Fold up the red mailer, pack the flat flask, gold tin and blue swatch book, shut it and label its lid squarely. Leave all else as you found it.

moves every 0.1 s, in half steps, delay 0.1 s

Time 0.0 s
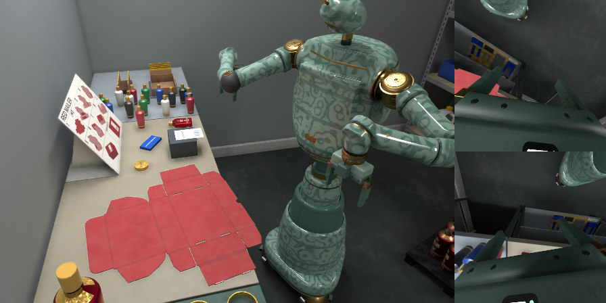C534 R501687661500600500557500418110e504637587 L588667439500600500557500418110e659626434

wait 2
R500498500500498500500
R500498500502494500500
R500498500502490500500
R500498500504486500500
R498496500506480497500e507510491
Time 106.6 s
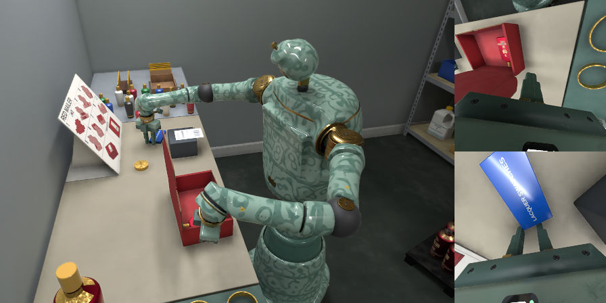C534 R407719594500600500593500464022e477660611 L485678410487591540492540409000e564638386

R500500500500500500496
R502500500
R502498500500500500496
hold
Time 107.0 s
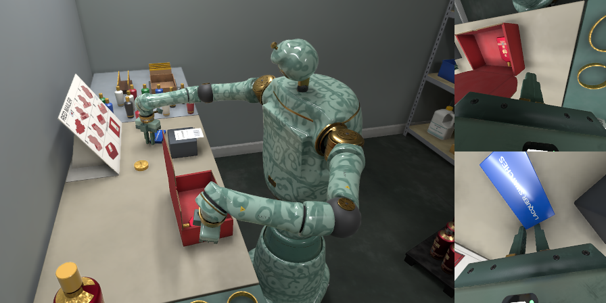C534 R407719594500600500593500464014e477660611 L485678410487591540492540409000e564638386

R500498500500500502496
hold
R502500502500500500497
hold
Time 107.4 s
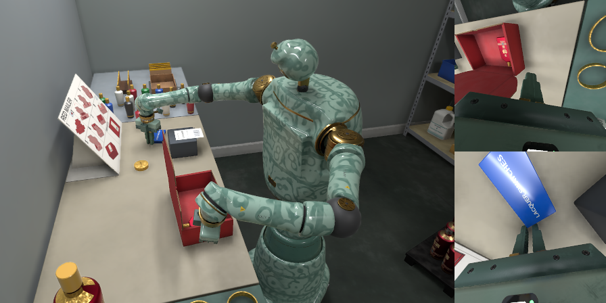C534 R407719594499600500593501464003e477660611 L485678410487591540492540409000e564638386

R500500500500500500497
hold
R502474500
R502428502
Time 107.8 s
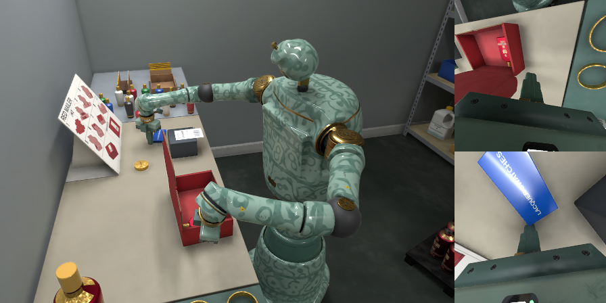C534 R407719594500600500593501464000e477659612 L485678410487591540492540409000e564638386

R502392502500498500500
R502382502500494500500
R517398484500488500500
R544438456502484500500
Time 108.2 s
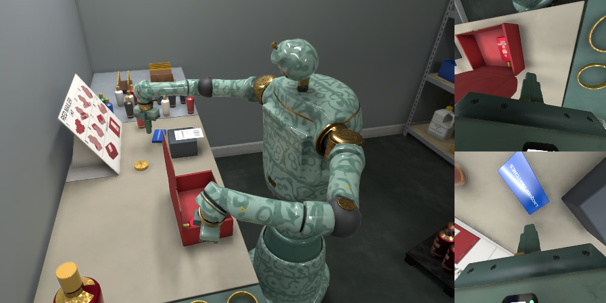C534 R407698594499600500594501466000e477651614 L485678410487591540492540409000e564638386

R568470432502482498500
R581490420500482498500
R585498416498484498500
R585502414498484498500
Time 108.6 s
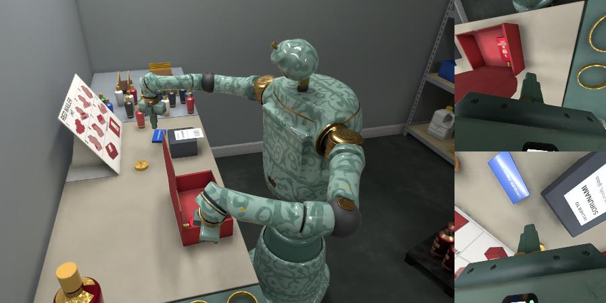C534 R421692580499600501598502478000e480649620 L485678410488591540492540409000e564638386

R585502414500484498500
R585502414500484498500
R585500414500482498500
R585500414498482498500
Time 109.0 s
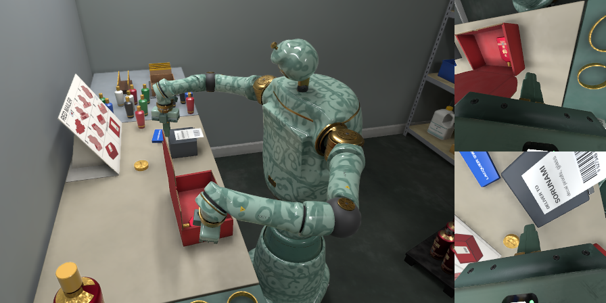C534 R437692563499600501599502489000e479649619 L485678410488591540492540409000e564638386

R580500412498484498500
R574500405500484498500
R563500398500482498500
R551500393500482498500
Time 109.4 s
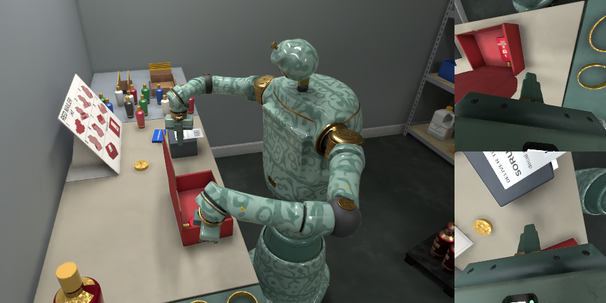C534 R453692544499600501600501501000e473650609 L485678411488591540492540408000e564638386

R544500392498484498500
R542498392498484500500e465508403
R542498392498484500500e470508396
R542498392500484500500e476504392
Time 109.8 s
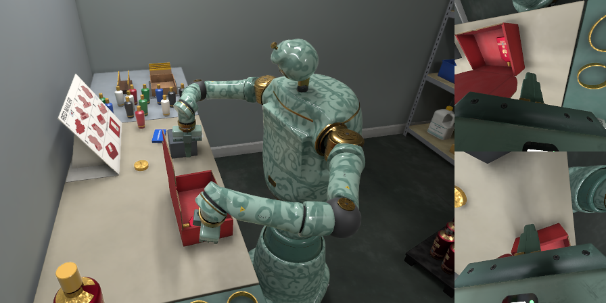C534 R462692522499600500599501513000e466651589 L485678410488591540492540408000e564638386

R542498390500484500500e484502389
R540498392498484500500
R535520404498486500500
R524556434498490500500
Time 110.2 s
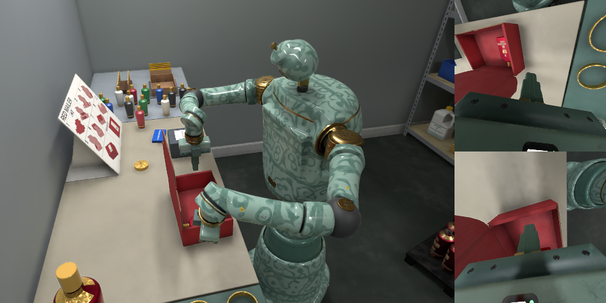C534 R470692499499600501597500525000e464651566 L485678410487591540492540408000e564638386

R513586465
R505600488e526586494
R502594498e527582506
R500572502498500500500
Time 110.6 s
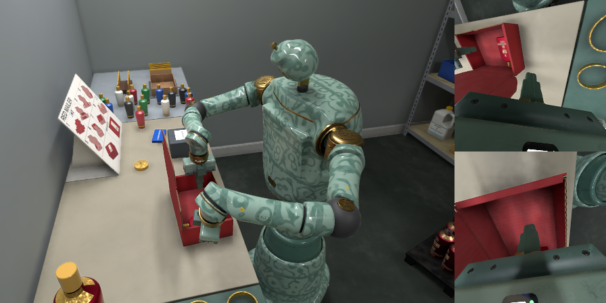C534 R473710492500600501596500528000e469667562 L485678410488591540492540408000e564638386

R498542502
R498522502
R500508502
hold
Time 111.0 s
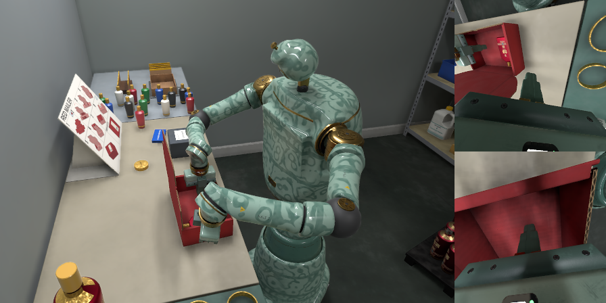C534 R473718492500600500596500528000e470671563 L485678410487591540492540409000e564638386

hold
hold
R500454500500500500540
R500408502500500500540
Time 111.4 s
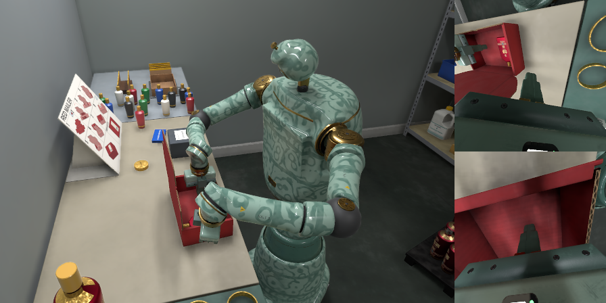C534 R473716492500600500596500528003e470669563 L485678410488591540492540409000e564638386

R500382504500500502540
R499394512502500500540e478420504
R486422543502502500533e483444538
R471456579500504500500e491470577
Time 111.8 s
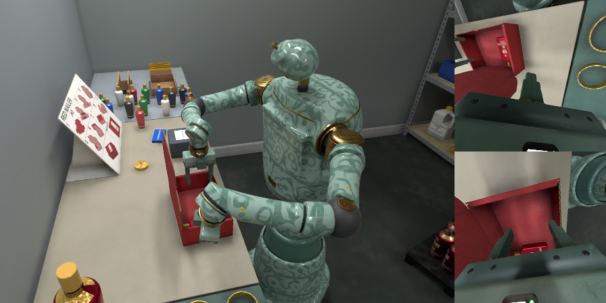C534 R472694495499600500596501527076e465653565 L485678410487591540492540409000e564638386

R463482602500506500500e499488600
R462492610500506498500e508498608
R462500610502506498500e516502607
R460500608502506500500e523502602
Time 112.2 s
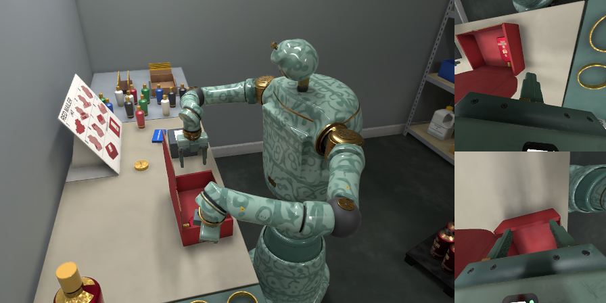C534 R464692517500600499597501523076e465652587 L485678411487591540492540409000e564638386

R460500608502506500500
R462502610502506500500
R460500608500506500500
R457500606500506500500
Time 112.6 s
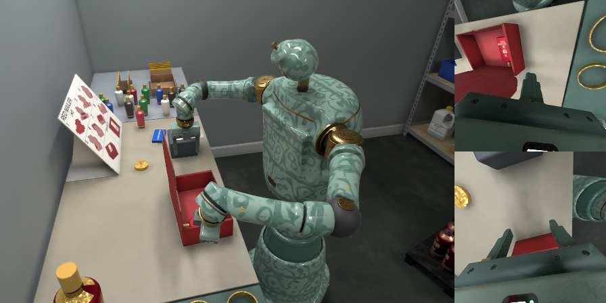C534 R455692539499600499598501519076e472652607 L485678410487591540492540409000e564638386

R453500605502506500500
R449500601502506500500
R445500599502508500500
R445500597500508500500
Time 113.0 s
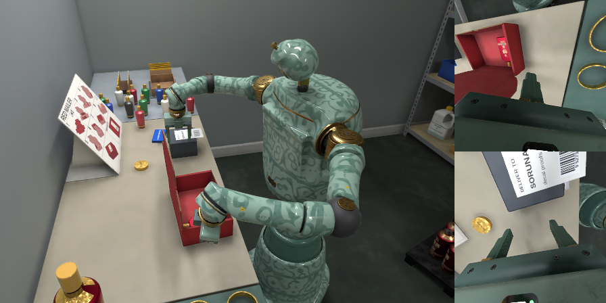C534 R445692560500600500599500515076e481650621 L485678410487591540492540409000e564638386

R442500596500506500500
R443500598502506502500
R443500598502506502500
R443500598500506500500
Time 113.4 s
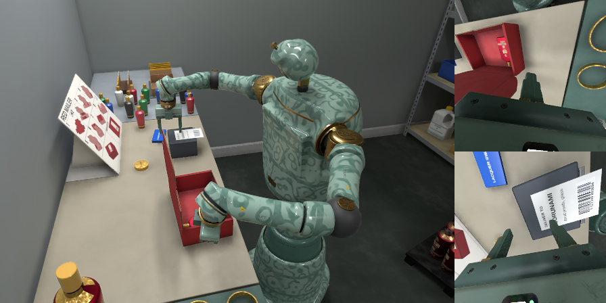C534 R433692580500600500599500510076e486649627 L485678410487591540492540409000e564638386

R441498598500506500500
R442500596502506502500
R442502596502506502500
R444510591502506502500
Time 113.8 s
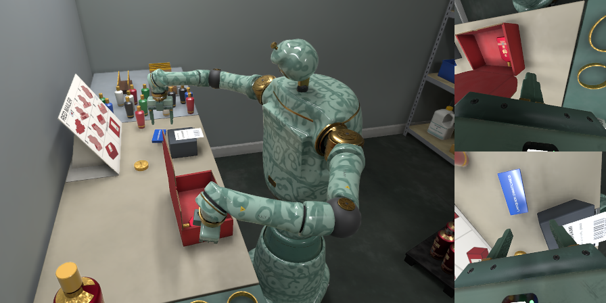C534 R421692601500600500600500506076e487649627 L485678410487591540492540409000e564638386

R460538564500506502500
R477566534500506502500
R491556513
R496532504502502500500
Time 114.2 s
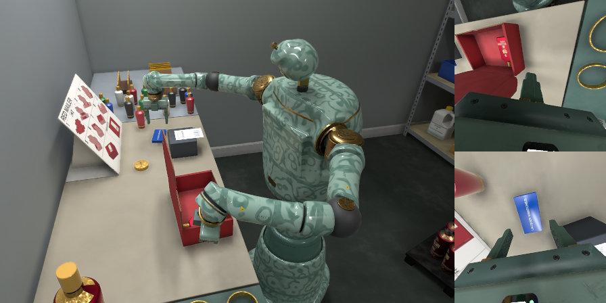C534 R415703611500600500600500502076e485652625 L485678411487591540492540408000e564638386

hold
hold
hold
hold
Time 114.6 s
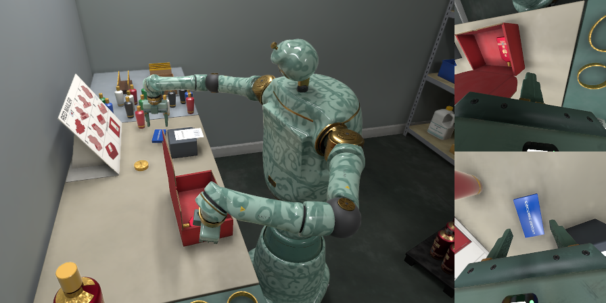C534 R415703611500600500600500502076e485653625 L485678410487591540492540409000e564638386

R500536498500500502505
R500570498
R500578500500502500500
R500558502
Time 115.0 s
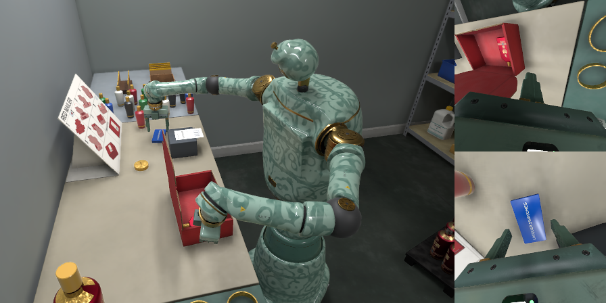C534 R414714611499600501600501502081e485656624 L485678411488591540492540409000e564638386

R502534500
R502516500
R500504500
hold
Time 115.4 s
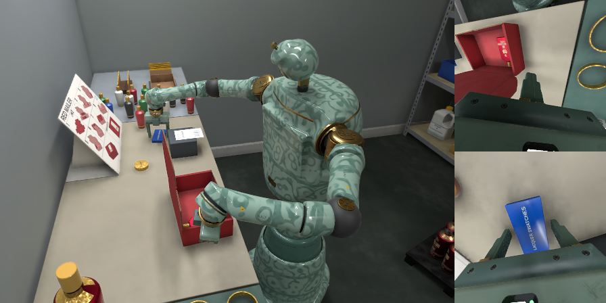C534 R415719611499600501600501501081e485658623 L485678410487591540492540409000e564638386

hold
hold
R502498500500500500496
hold
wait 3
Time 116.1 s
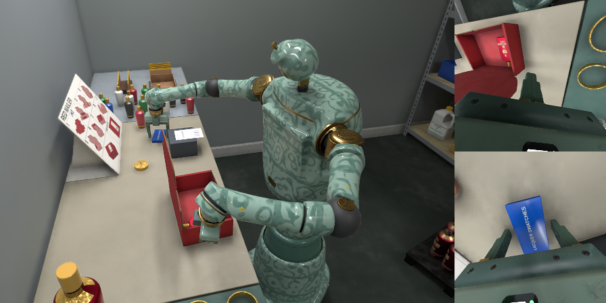C534 R415719611499600501600501501077e485658623 L485678410487591540492540409000e564638386

R500500500498500500496
hold
R500498500500500500496
hold
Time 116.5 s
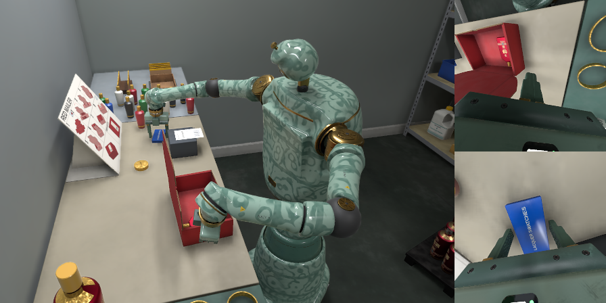C534 R414719611499600500600501501069e485658623 L485678410487591540492540409000e564638386

R502498500500498500496
hold
R500500500500500500496
R500500500
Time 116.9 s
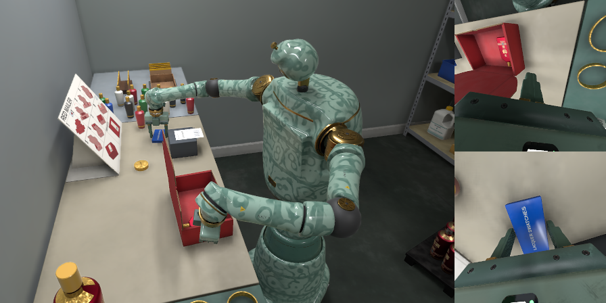C534 R415719611499600500600501502061e485658623 L485678410487591540492540409000e564638386

R500498500500500500496
hold
R502498500500500500496
hold
R500500500500500500496
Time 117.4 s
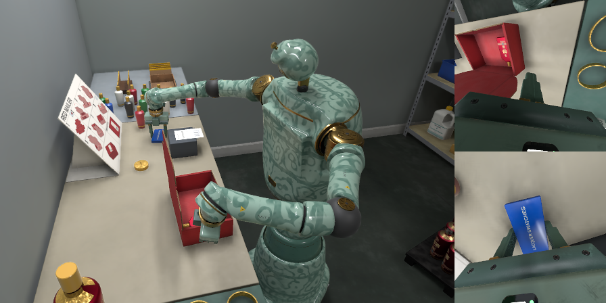C534 R415719611500600500600500502058e485658623 L485678410487591540492540409000e564638386

R498474500
R494428499
R490392499
R490382499500500500505
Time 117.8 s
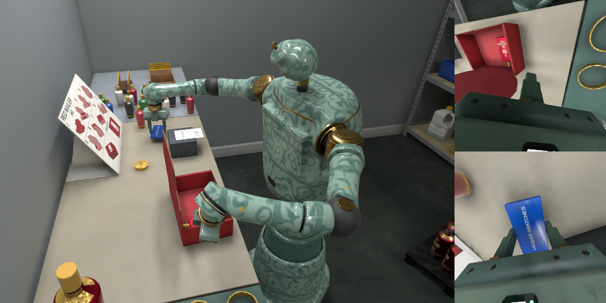C534 R413707610499600500600501502057e484654623 L485678411487591540492540408000e564638386

R502398482
R524428452502496500500
R543458426502494500500
R558484410500492500500
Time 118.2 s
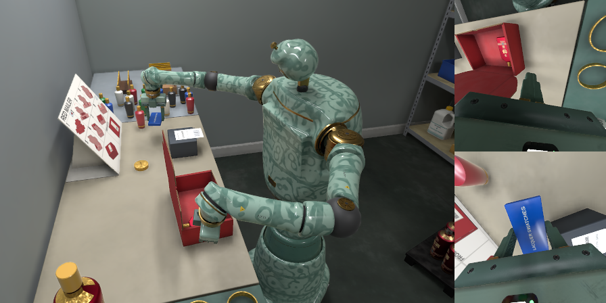C534 R417691602499600501600501504057e484649624 L485678411488591540492540409000e564638386

R564500404498492498500
R565506402498492498500
R565504400498490498500
R567504398498490498500
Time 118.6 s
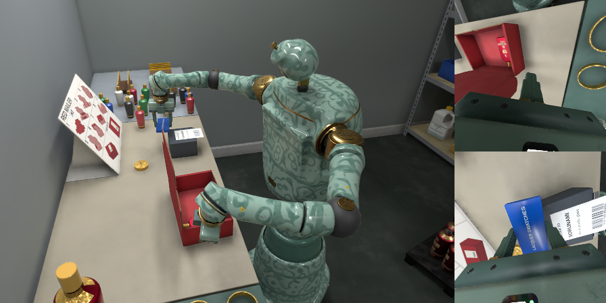C534 R429691582498600501600501510057e485649625 L485678411488591540492540409000e564638386

R567502400498490498500
R565502402500492498500
R565502402500492498500
R565504400500492498500
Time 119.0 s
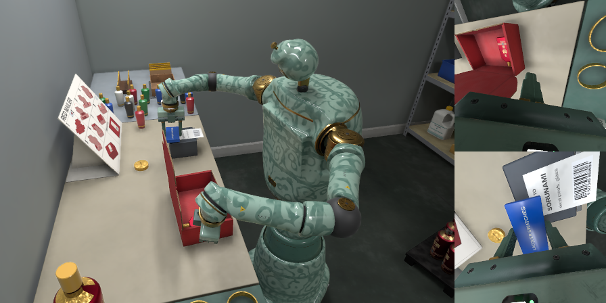C534 R442691562499600501599501516057e481650620 L485678411488591540492540408000e564638386

R563502400498492500500
R559502398498492500500
R553500397498492498500e459512427
R547500395500494498500e458512417
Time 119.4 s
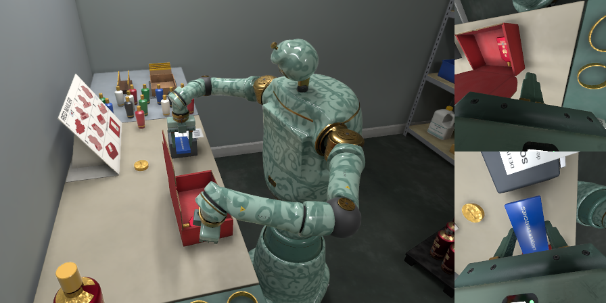C534 R454692540499600500598501521057e473652608 L485678411487591540492540408000e564638386

R545498394500496500500
R543498394500496500500
R542498392498496500500
R542498392498496500500
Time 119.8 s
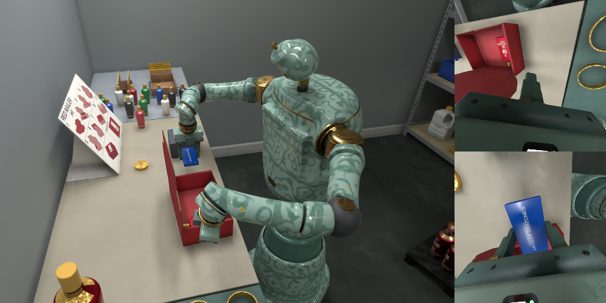C534 R463692518500600501597500524057e466651587 L485678410488591540492540408000e564638386

R540498392498496500500e486502395
R540498392498494500500e494504390
R536520408e504520407
R524556438
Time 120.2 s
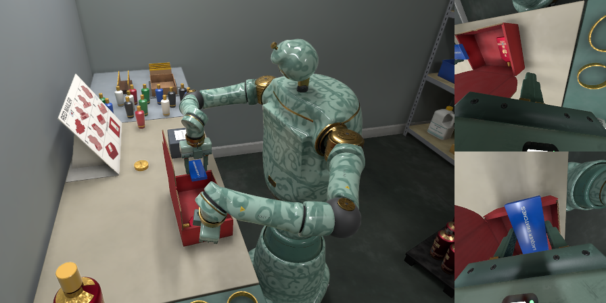C534 R471693497499600501596500527057e464652566 L485678410488591540492540409000e564638386

R513588465
R503600488
R500590498
R500568502e521560508
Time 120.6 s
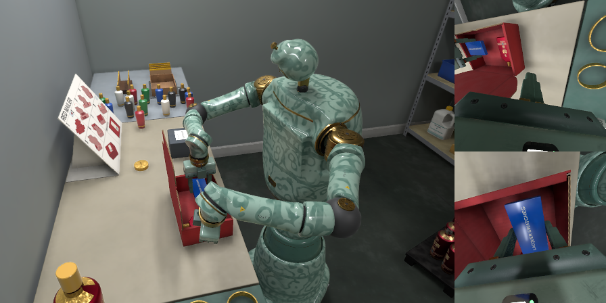C534 R473712492499600501596500527057e468666562 L485678410488591540492540408000e564638386

R500542502
R500522502
R500508500
hold
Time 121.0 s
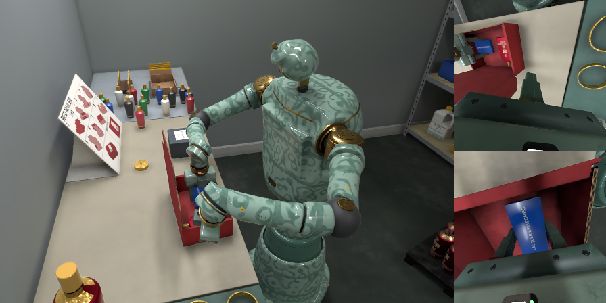C534 R473718492499600500596501527057e470671563 L485678410487591540492540409000e564638386

R500500502
hold
hold
hold
R502498500500498500510
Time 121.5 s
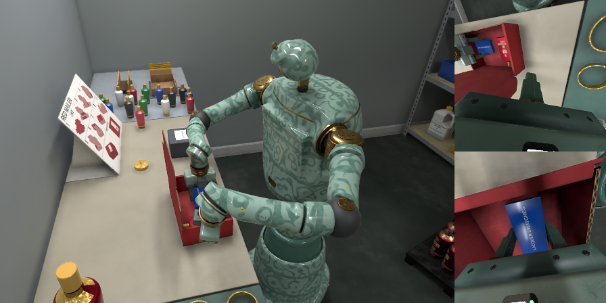C534 R473718492499600500596501527057e470671563 L485678410487591540492540409000e564638386

hold
hold
R500500502
R500492502
R500454502
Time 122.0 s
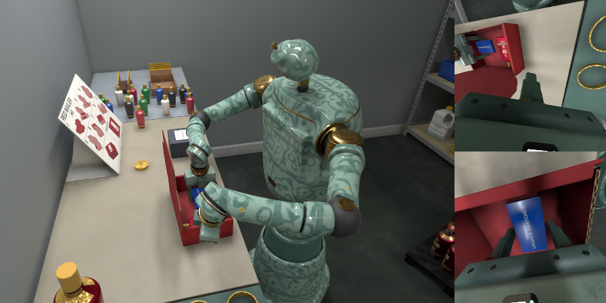C534 R473718492499600500596501528067e470671563 L485678410487591540492540409000e564638386

R500412502
R500390504500502500500
R499394512500504500500e478418504
R488422539500516500500e483438534
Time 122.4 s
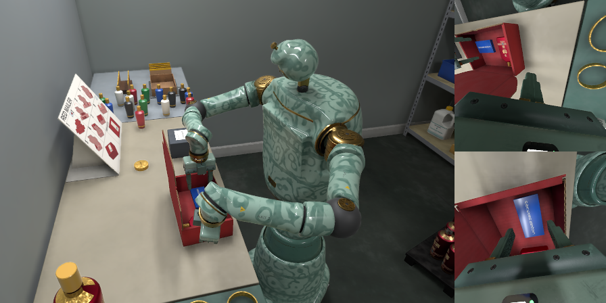C534 R473698493499600500596501527067e465656563 L485678410487591540492540409000e564638386

R476458568500530500500e490462567
R470484587498538500500e496478591
R466494591498540500500e505490596
R468500589498540500500
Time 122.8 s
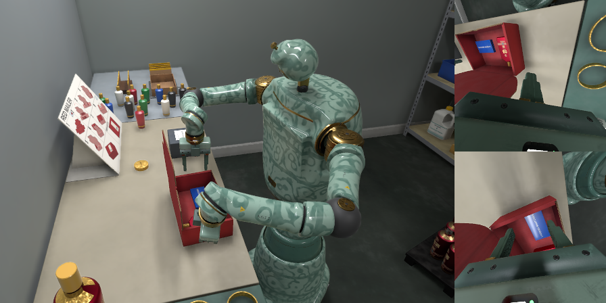C534 R467692509498600499600502503067e464650580 L485678411488591540492540409000e564638386

R468500589498540500500
R468500591498540500500
R468500591498538500500
R468500589498538500500
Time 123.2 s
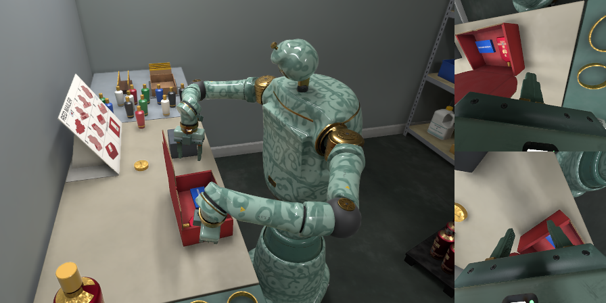C534 R460692528497600497597502474067e469649599 L485678410487591540492540409000e564638386

R466500585498538500500
R459500578498540500500
R450498565500540502500e524500542
R434498544500540502500
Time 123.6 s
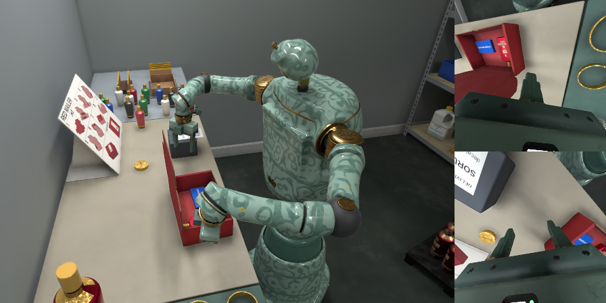C534 R451692544496600497586502448067e475647612 L485678411487591540492540409000e564638386

R424500527498540502500
R413498512498540502500
R408498502498540502500
R407502496498538502500
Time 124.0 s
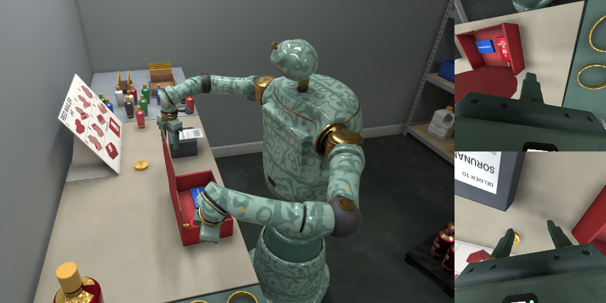C534 R434692547494600497567502426067e473648609 L485678410487591540492540408000e564638386

R407510496498538502500
R409522496498538502500
R413532496496538504500
R419540495496538504500
